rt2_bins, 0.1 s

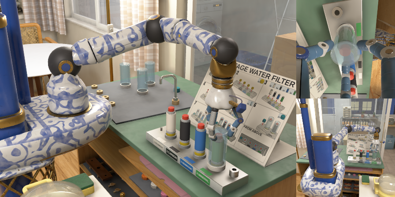R 350 -458 159, 1 0 -100, -79 62 -1, 48, tips 0 -32 147, 27 16 146, -28 16 146. Base. Camera -338 -1121 659, 51 77 -38, 83 -55 -1

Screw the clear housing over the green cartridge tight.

0 128 128 128 128 128 128 164 128 127 128 128 128 128 128 128 128 128 128 128
